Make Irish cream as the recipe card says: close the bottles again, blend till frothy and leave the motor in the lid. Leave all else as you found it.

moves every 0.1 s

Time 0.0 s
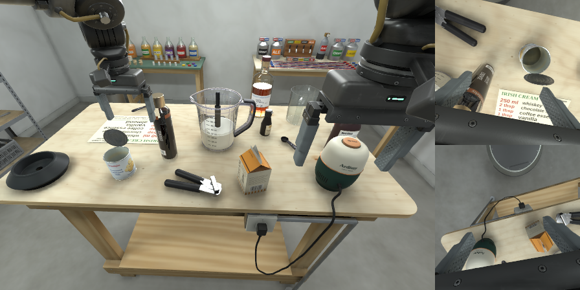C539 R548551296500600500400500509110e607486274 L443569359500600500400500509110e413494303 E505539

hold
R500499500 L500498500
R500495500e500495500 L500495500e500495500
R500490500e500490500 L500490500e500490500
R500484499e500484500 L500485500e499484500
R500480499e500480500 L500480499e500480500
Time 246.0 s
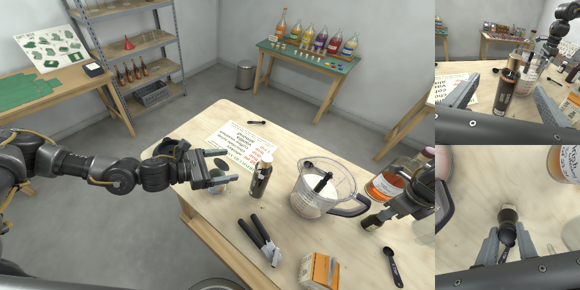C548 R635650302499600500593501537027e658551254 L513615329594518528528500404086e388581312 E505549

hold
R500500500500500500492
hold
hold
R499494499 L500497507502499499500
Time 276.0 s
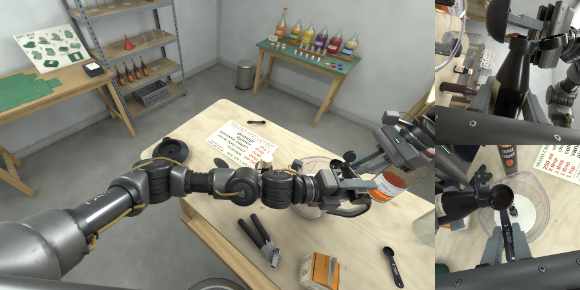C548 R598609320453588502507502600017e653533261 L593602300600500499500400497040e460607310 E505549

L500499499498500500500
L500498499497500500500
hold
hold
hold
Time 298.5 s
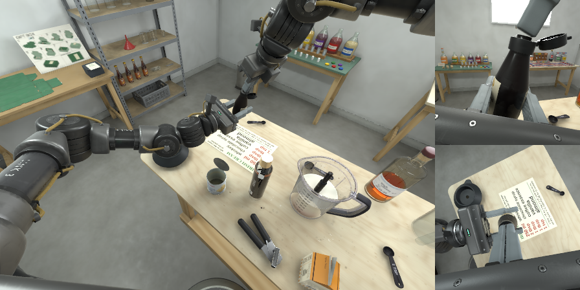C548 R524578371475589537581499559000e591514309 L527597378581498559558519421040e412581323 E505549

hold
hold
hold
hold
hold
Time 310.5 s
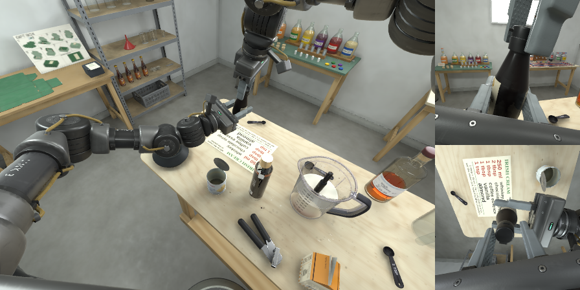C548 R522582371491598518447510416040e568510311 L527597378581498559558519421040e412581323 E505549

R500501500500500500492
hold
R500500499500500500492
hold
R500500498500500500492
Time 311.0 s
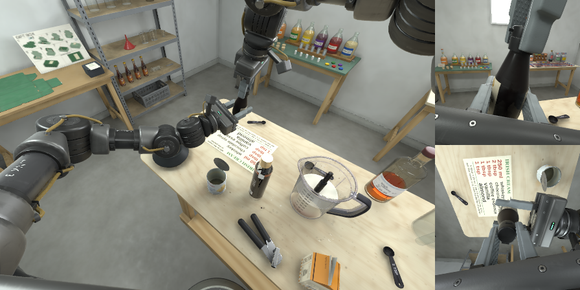C549 R522582371491598518447511416027e569510311 L527597378581497559558520421040e412581323 E505549

hold
R500500499499499500492
hold
hold
R499500498500500500500
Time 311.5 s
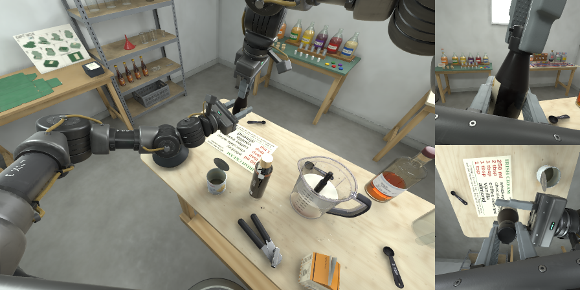C549 R522582371491598518447510416026e568510311 L527597378581497559558520421040e412581323 E505549

hold
hold
R500500499 L500500501499500500528
hold
hold
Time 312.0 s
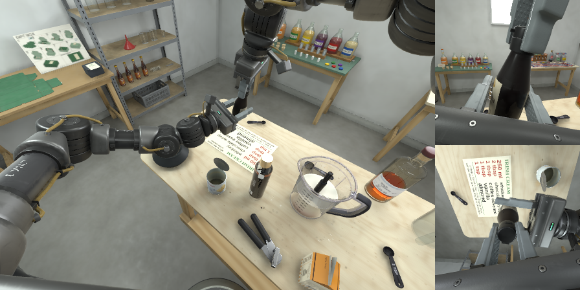C548 R522582371491598518447510416026e568510311 L527597379581497559558520421056e412581323 E505549

hold
L500500498
L494500494
L486500489
L476500483
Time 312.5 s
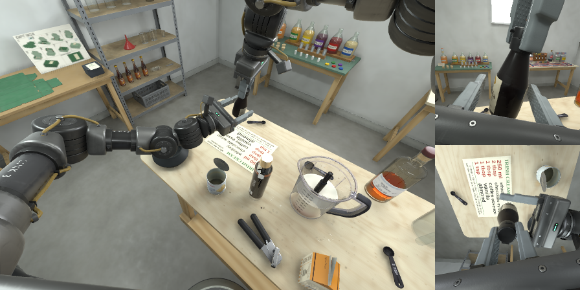C549 R522582371490598518447510416026e568510311 L525597376581498559558519421068e409581322 E505549

R500500499500499500500 L470500479
R506502496500496499500 L473501480
R516505492500492499500 L480501484
R534507488500485499500 L491500491
R550509484500478498500
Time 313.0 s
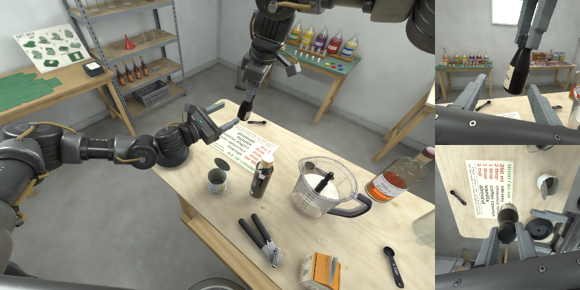C548 R529584368490598517457511410026e578510310 L514598368581498559558519421068e398582317 E505549

R560508481500475498500 L503500500
R562506478500473498500e558494481
R559503475501472497500e555492476
R556501471501471497500e551492473
R554498467500470497500
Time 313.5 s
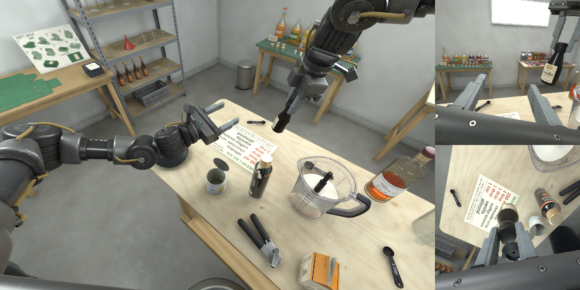C548 R558587357487598513504513401026e606507300 L513598368581498559558519421068e397582317 E505549

R554496463500469497500
R551495458500468496500
R546494454500466496500
R539491449500465496500
R533489445500465496500e532491456
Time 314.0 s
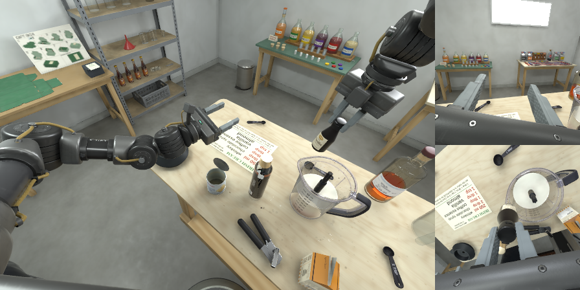C549 R583584335487599506559512420026e628504281 L513598368581498559558519421068e397582317 E505549

R528489442501465496500e529491454
R525489439500463496500
R523493438500462496500
R523499440500462496500
R529511448500462496500
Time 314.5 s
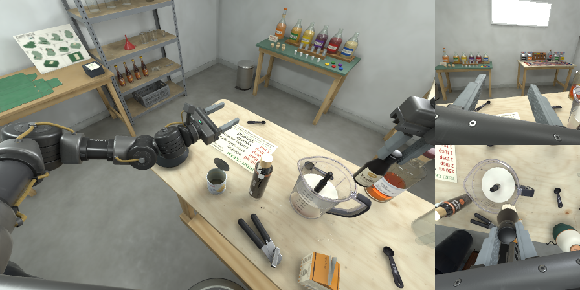C548 R596581304492600501596508472026e643504257 L513598368581498559558519421068e397582317 E505549

R536523460500464496500e525525468
R541536478500470496500e523531478
R544544494500477497500e519535488
R543548506500484498500e515535496
R541550512500488498500e512533500
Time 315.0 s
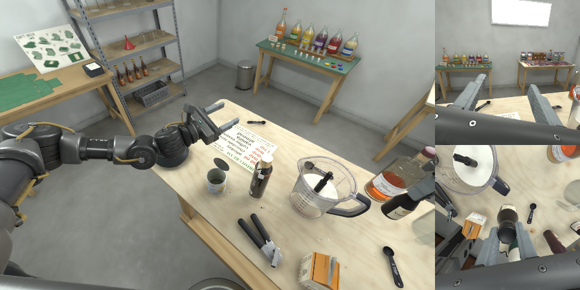C548 R616599294496600499598504520026e654520247 L513598368581498559558519421068e397582317 E505549

R538552514501490498500e508528503
R534553514501492498500e506529507
R530555514501494498500e505532510
R525557512501495499500e504539511
R517555509501496499500e503534509
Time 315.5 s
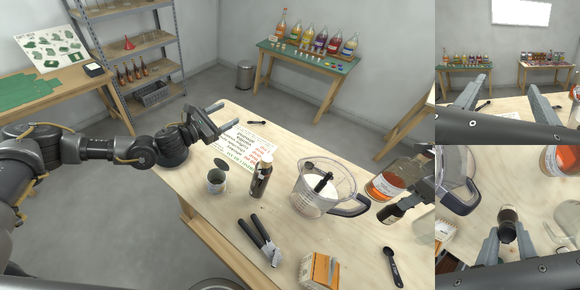C548 R632627301498600498594502534026e658536251 L513598368581498559558519421068e397582317 E505549

R510549506501497499500e501531509
R504540504e500527508
R500533501e500523505
R499524500
R499516500
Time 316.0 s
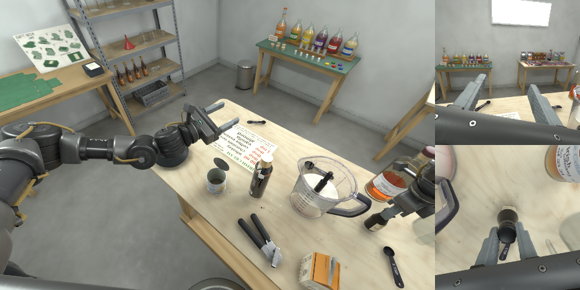C548 R635646302499600499593501537026e658548254 L513597368581498559558519421068e397582317 E505549

R500509501
R500507500500500500532e500507501
L500500500
hold
hold
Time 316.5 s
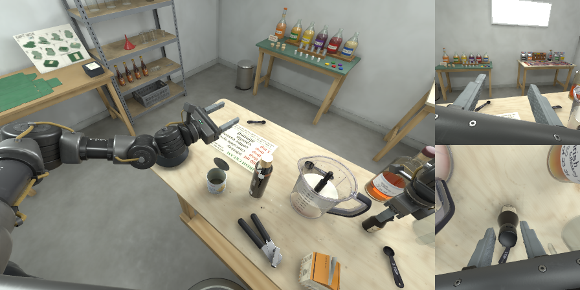C548 R635649302499600499593501537048e658550255 L513597368581498559558519421068e397582317 E505549

hold
hold
hold
hold
R500493500 L500483500
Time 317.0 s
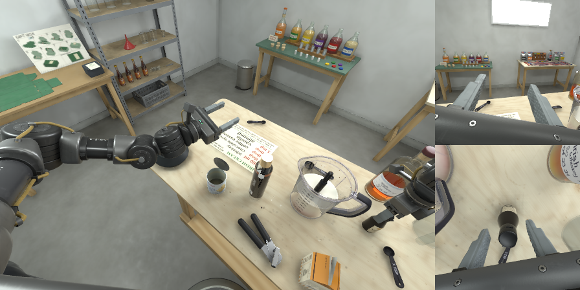C548 R635649302499600499593501537058e658550254 L513597368581498559558519421068e397582317 E505549

R500484500 L500466500e495476505
R499468501501500500500 L500456500e495467507
R497457504504501501500 L499459499
R491451517512502503500 L499474499
R483451531518504505500
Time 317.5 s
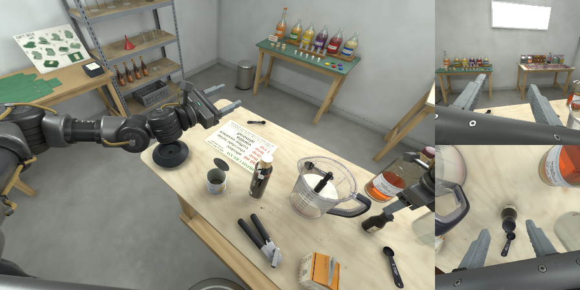C548 R633634305497600507594500535058e659546248 L513580368581498559558519421068e395570320 E505549

R477451539519504506500 L500499500
R474453541516503505500
R472453539513501505500
R471452535510501504500
R471451533508501503500
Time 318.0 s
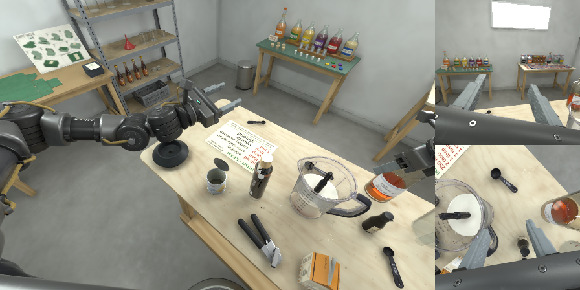C549 R621609324490594533595499531058e658541249 L513580368581498559558519421068e395569319 E505549

R471451532506500502500e487473527
R473455530503500502500e485471528
R475457529502500501500e484470526
R482468522e485472519
R489480514e489480512
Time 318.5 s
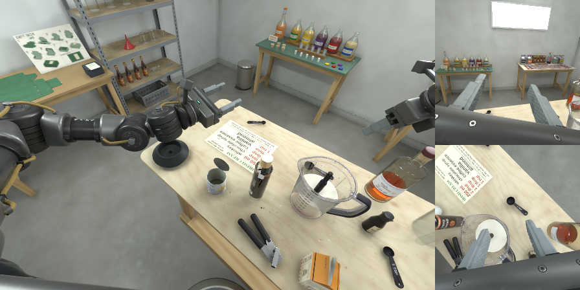C549 R608587338488591539595500531058e651526262 L513580368581498559558519421068e395569319 E505549

R495490506e495490505
R499496501
hold
hold
hold
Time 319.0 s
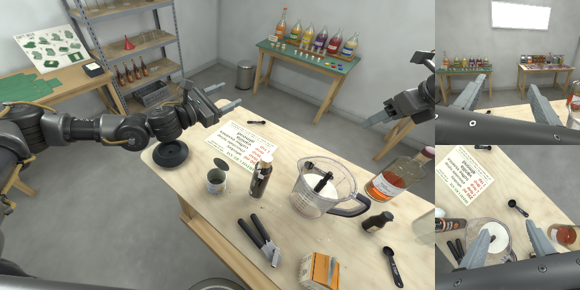C548 R606584340488591539595500531058e649524264 L513580368581498559558519421068e395570320 E505549

hold
hold
L500500500
hold
hold
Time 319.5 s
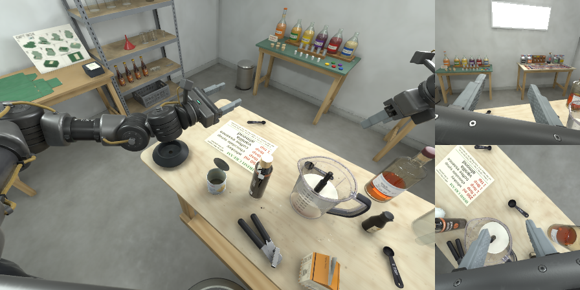C548 R607584340488591539595500531058e650524264 L513580368581498559558519421068e395570320 E505549

hold
B500500499
B500500493
B500500481
R501500499 B500500466
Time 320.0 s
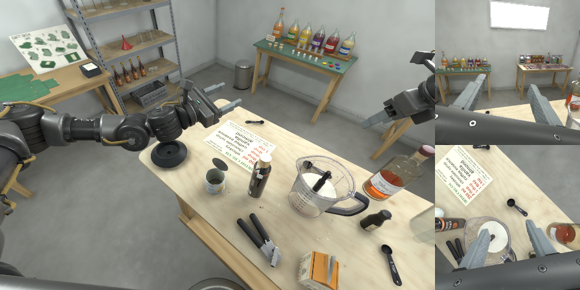C549 R607584340488591539595500531058e650524263 L513580368581498559558519421068e395570319 E505549

L503500499 B500500453
R504501498 B500500442
B500500433
B500500426
R500499499 B500500422
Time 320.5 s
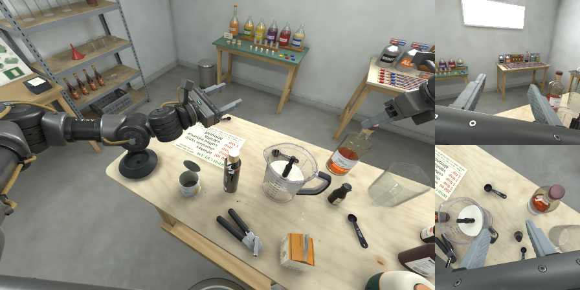C549 R607585340488591539595500531058e650524263 L514580368581498559558519421068e395570319 E505549

L500500499 B500500420
B500500422
B500500426
B500500433
B500500442
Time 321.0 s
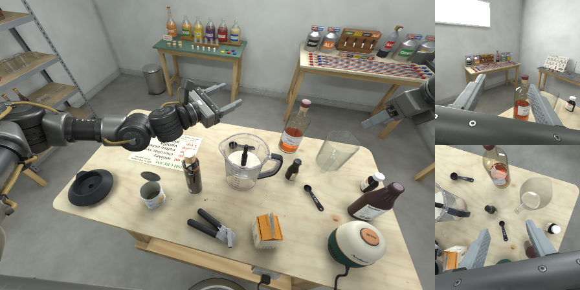C548 R607585340488591539595500531058e649524263 L514580368581498559558519421068e395570320 E505549

R498499500 L498499500 B500500454
B500500466
R497499501 L497500501 B500500480
L497500500
R497500502500500500500 L497500500
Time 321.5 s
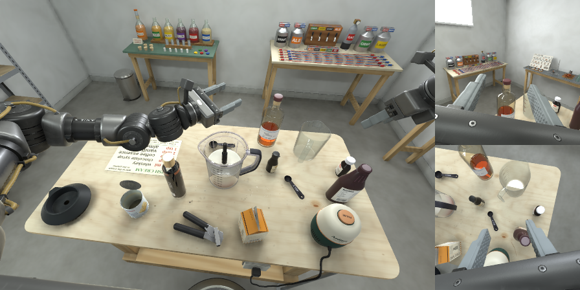C548 R607584340488591539595500531058e649524264 L513580369581498559558519421068e395570320 E505549

R498500501
L499500500
hold
hold
R503506501498504502500
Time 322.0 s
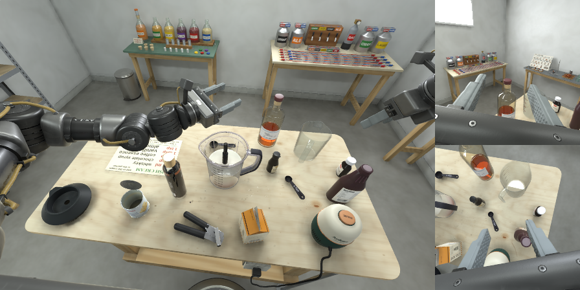C548 R607584340488591539595500531058e650524264 L513580368581498559558519421068e395570320 E505549

R505512503496510504500
R509520504491521507500
R512527505488530509500
R515532506486537510500e492501516
R516534508485541510500e490501519
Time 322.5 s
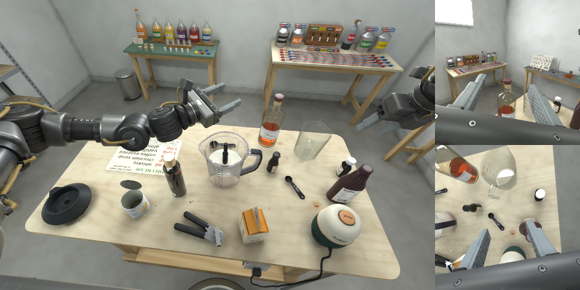C548 R612595342489595528598514490058e648527269 L513580368581498559558519421068e395570320 E505549

R518534510486542508500e489507522
R518538511486543507500e488515526
R520541514487544505500e486518528
R522543516488545503500e483520530
R525545517490544501500
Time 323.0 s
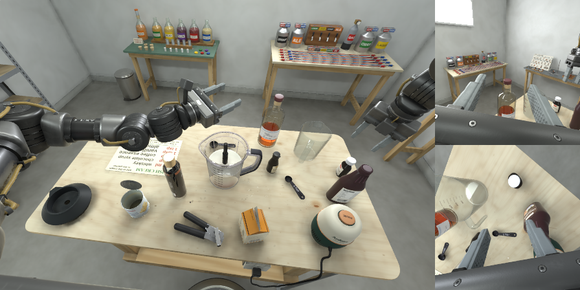C548 R621615349493599511561514422058e641533283 L513580368581498559558519421068e395570320 E505549

R526546518491545500500
R525543516492543498500
R522538514493539497500
R514526509496529497500
R507514504498519498500
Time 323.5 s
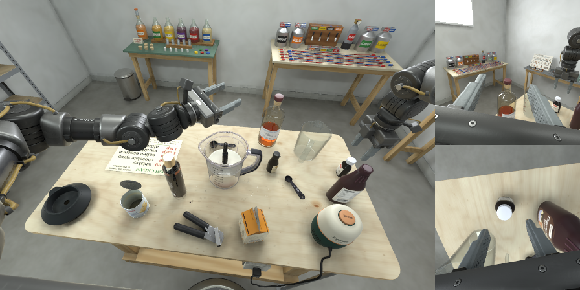C549 R633635356499600500496500400058e629547297 L513580368581498559558519421068e395570319 E505549

R503505501499509498500
R501501500500503499500
hold
hold
hold
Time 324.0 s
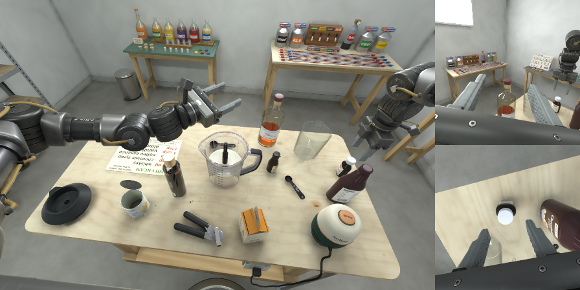C548 R633637356500600500488500401058e627549299 L513580368581498559558519421068e395570320 E505549

R501505500500505500500
R503512500500510500500
R504522501500513500500
R504528501500514500500
R502527501500509500500
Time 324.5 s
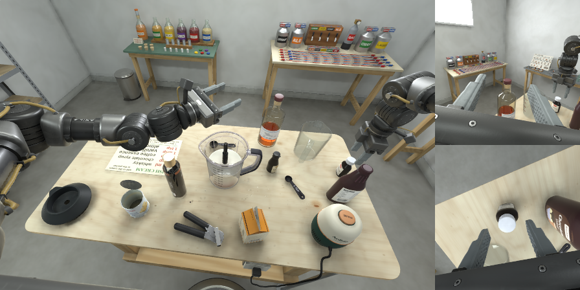C548 R635644357500600500472500404058e626555300 L513580368581498559558519421068e395570320 E505549

R500522501
R500514500
R500508499
R500504499
hold
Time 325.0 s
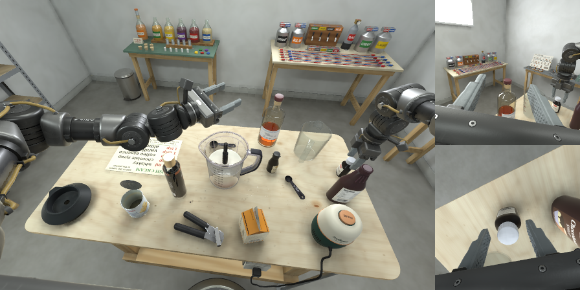C548 R635651357500600500469500405058e624560301 L513580368581498559558519421068e395570320 E505549

hold
R499499501500500500492
hold
hold
R500500499500500500492
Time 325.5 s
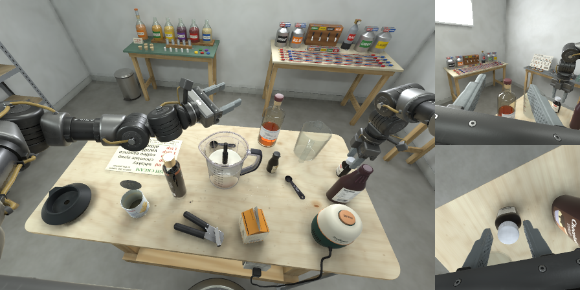C548 R635651357500600500469500405050e624560301 L513580368581498559558519421068e395570319 E505549

hold
R501500500500500500492
R500500500
R500500500500500500492
hold
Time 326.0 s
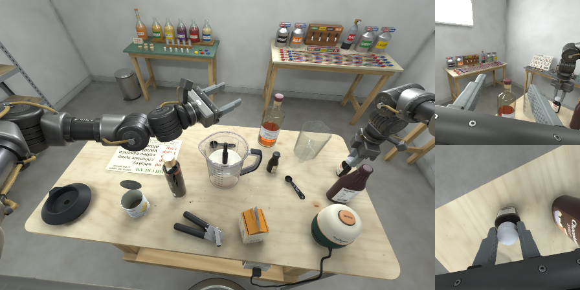C548 R635652357500600500469500405031e624560301 L513580368581498559558519421068e395570319 E505549

R500500500500500500492
hold
R500500499500500500492
hold
hold
